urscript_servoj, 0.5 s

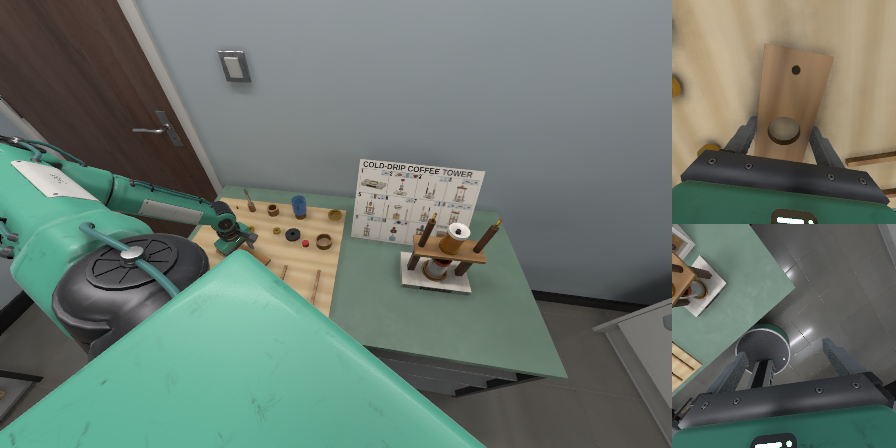R joints 109 64 -94 118 -77 97 -125, 487 -311 1148, 0 0 -100, 0 -100 0, 110. L joints 72 99 -122 107 75 -41 -68, 271 608 763, 1 0 -100, -99 -14 -1, 74. Torso joints 687. Base. Head 38 49. Camera 115 49 1475, 51 41 -76, 62 -78 0
servoj([1.8953, 1.1102, -1.6474, 2.0551, -1.3423, 1.6922, -2.1880]) # right
rq_move(0) # right
servoj([1.2617, 1.7220, -2.1314, 1.8617, 1.3067, -0.7228, -1.1872]) # left
rq_move(83) # left
set_torso([0.687])
set_base([0.000, 0.000, 0.0000])
set_head([0.6682, 0.8541])

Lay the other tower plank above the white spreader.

servoj([1.8956, 1.1113, -1.6473, 2.0559, -1.3422, 1.6923, -2.1881]) # right
servoj([1.2705, 1.7626, -2.0831, 1.8991, 1.3203, -0.7852, -1.2055]) # left
rq_move(105) # left
set_base([0.000, 0.000, -0.0002])
